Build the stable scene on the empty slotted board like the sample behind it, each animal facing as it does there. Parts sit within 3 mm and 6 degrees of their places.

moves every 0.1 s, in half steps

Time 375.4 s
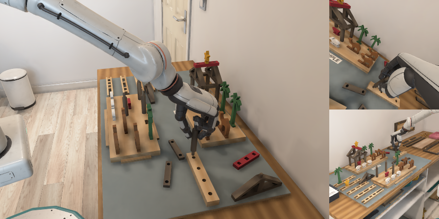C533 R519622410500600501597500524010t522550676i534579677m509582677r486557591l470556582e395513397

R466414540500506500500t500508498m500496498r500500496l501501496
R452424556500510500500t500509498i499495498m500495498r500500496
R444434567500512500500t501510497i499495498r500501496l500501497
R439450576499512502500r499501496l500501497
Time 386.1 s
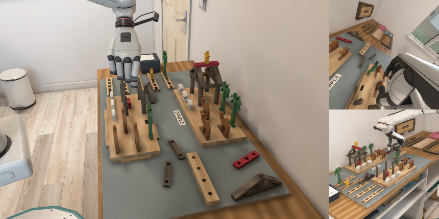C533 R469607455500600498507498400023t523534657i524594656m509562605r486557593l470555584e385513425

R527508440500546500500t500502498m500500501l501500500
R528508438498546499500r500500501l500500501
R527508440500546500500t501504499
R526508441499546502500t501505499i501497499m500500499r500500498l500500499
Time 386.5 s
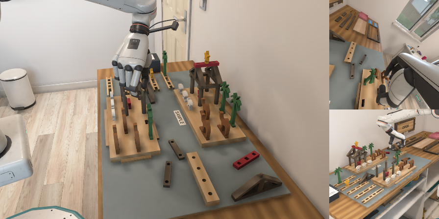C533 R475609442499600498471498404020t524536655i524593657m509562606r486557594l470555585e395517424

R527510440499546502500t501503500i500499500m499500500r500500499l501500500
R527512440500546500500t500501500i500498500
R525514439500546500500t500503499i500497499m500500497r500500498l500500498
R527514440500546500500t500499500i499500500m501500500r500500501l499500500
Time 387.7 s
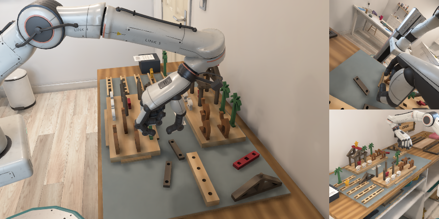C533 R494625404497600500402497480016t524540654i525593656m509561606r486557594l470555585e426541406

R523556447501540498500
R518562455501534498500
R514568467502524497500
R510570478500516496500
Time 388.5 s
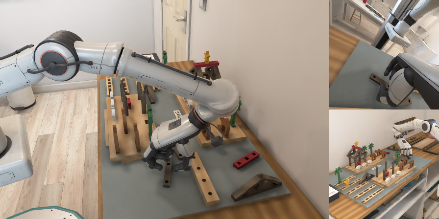C533 R499650395497600501400497506016t524540654i525593656m509561606r486557594l470555585e435557397

R496510502
R497502501
hold
hold
hold
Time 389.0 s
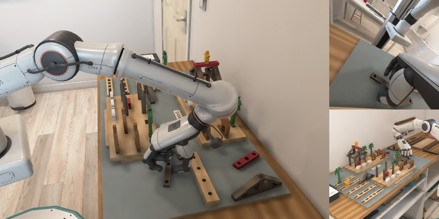C533 R499651395498600501400497506016t524540654i525593656m509561606r486557594l470555585e435557397

hold
R497498501
R496498502
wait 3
R497500501
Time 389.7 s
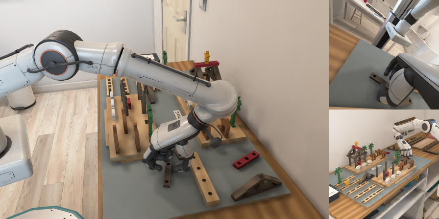C533 R499651395498600501400498506016t524540654i525593656m509561606r486557594l470555585e435557397

R499504502
R499508502
R500508500498502499500
R500508500
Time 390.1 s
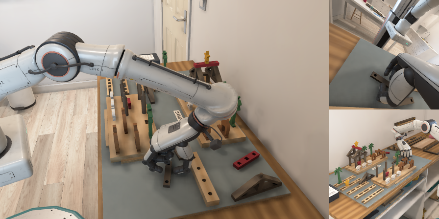C533 R499653395498600500400498506016t524540654i525593656m509561606r486557594l470555585e436558397

R497508501
R497508501
R498508499
R498506499
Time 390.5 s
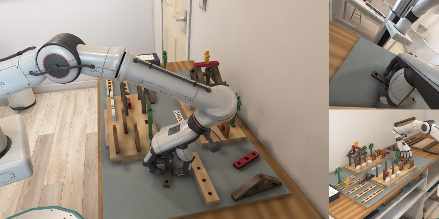C533 R499655395498600500400498506016t524540654i525593656m509561606r486557594l470555585e436559397

R497504501
R497502501
R497502501
hold
R498502499
R498498499
Ri499500501
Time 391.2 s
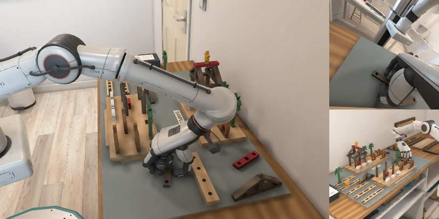C533 R499656395498600500400498506016t524540654i525593656m509561606r486557594l470555585e436559397

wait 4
Ri500501500
hold
hold
Rt500503500i500497500
Rt500505500i500496500
Ri500495500
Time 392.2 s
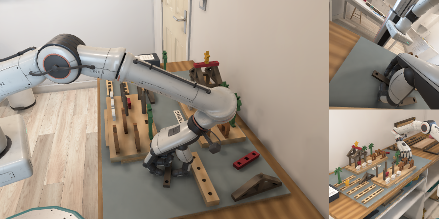C533 R499656395498600500400498506011t524544654i525591656m509561605r486557594l470555585e436559397

Rt500503500i500495500
Rt500502500i500495500
Ri501495500
Rt500502500i501495500
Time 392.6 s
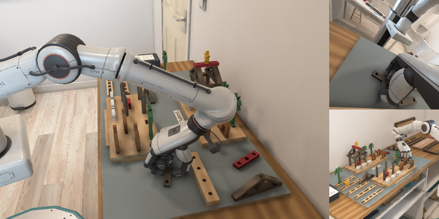C533 R499656395498600500400498506007t524546654i525586657m509561605r486557594l470555585e436559397

Rt500503500i501495500
Rt500499500i500499500
Rt500501499i500498499m500501499r500500499l500500499
Rt500503498i500496498m500500496r500500496l500500496
Rt501505498i501495498m500500495l501500496
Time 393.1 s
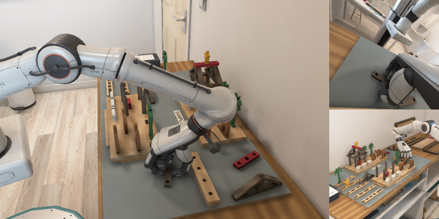C533 R499656395498600500400498506006t524546654i525585656m509562604r486557593l470556583e436559397

Ri501495498m500500495r500500496l501501496
Rt501506498i501495498m500500495r500500496l501501496
Rm500500496r500500496
Rm500500496r500501496l500501497
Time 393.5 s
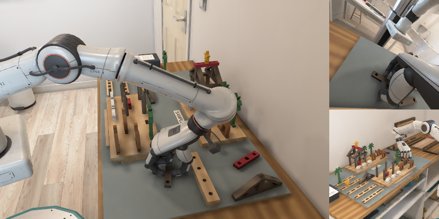C533 R499656395498600500400498506004t525547654i526584656m509562597r486557587l470557578e436559397

Rm500500496r500501496l500501497
Rm500500496r499501496l500501497
Rm500500496r499501496l500501497
Rm500501496l500501497
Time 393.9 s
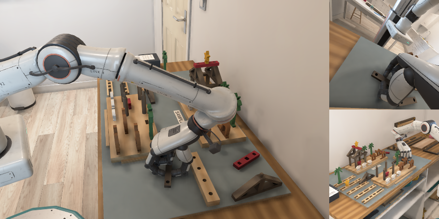C533 R499656395498600500400498506004t525547654i526584656m509562592r486558582l470558575e436559397

Rr500502498l500501498
hold
Rm500501499r500502499l500501499
hold
Rr499502499
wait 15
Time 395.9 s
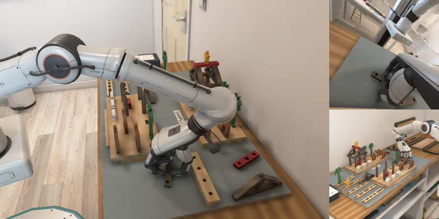C533 R499656395498600500400498506005t525547654i526584656m509564589r485561580l469560572e436559397

hold
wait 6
R497482501
R497460501
R497432501
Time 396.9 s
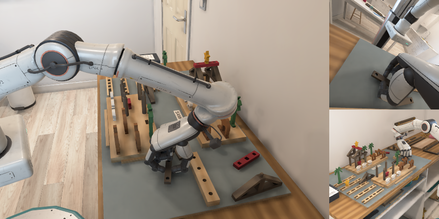C533 R499650395498600500400498506005t525547654i526584656m509564589r485561580l469560572e436557397

R496412502500498500500
R492398514500490500500
R485396526499482502500
R476400546499470502500
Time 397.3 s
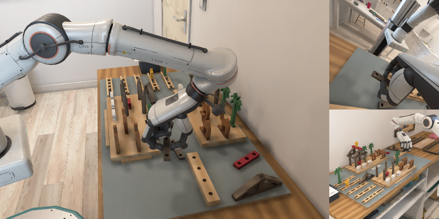C533 R498628399499600501400499496005t525547654i526584656m509564589r485561580l469560572e431548399

R468414565499458502500
R460430579497448501500
R456442590497442501500
R455456592498438503500
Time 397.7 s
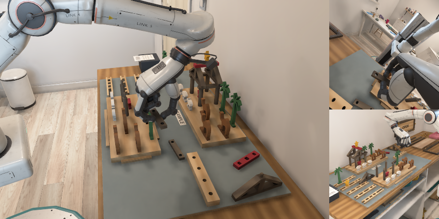C533 R490614416500600500409500457005t525547654i526584656m509564589r485561580l469560572e420534410

R454466594498436503500
R453478591499438502500
R452482593500436500500
R455486592500438500500
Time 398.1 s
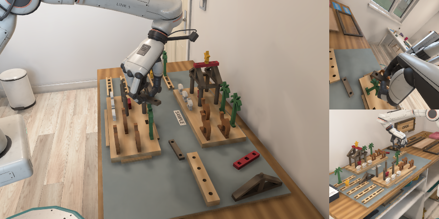C533 R480610436500600499440499420005t525547654i526584656m509564589r485561580l469560572e407524421

R455490592499438502500
R456496590499438502500
R457500588500438500500
R457508588501440498500
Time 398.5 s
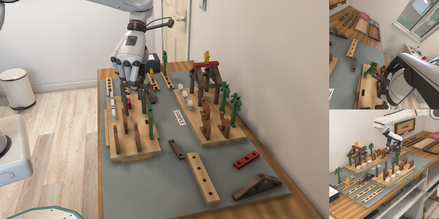C533 R470609456500600498484498401005t525547654i526584656m509564589r485561580l469560572e394519428

R458520587503442499500
R463538573503448499500
R469552558503458499500
R481550533503476499500
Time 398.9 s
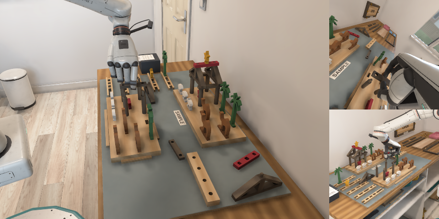C533 R463619471501600498520498402005t525547654i526584656m509564589r485561580l469560572e387517433

R493536512502492501500
R501518498502498501500
hold
hold
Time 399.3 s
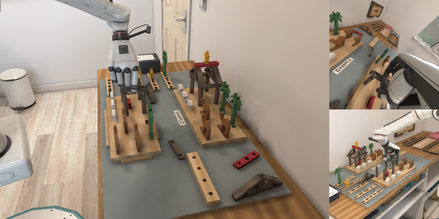C533 R463622472501600498522498402005t525547654i526584656m509564589r485561580l469560572e387518434

hold
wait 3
R500498496
hold
hold
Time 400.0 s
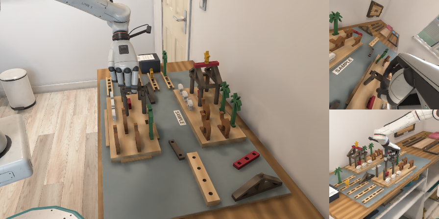C533 R463622472501600498522498402005t525547654i526584656m509564589r485561580l469560572e387518434

hold
R498500496
R500502496502500501500
R500504496
R500504496502500501500
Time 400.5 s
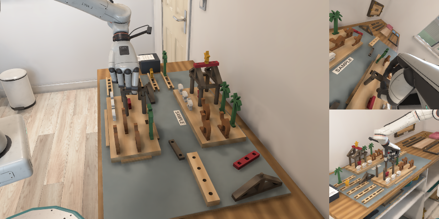C533 R463623472500600499522499402005t525547654i526584656m509564589r485561580l469560572e387518434

R499504497
R499504497
R499504497
R498504496
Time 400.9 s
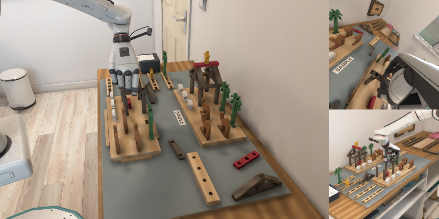C533 R463625471500600499522499402005t525547654i526584656m509564589r485561580l469560572e387518434

hold
R499500497
hold
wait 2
R498500499
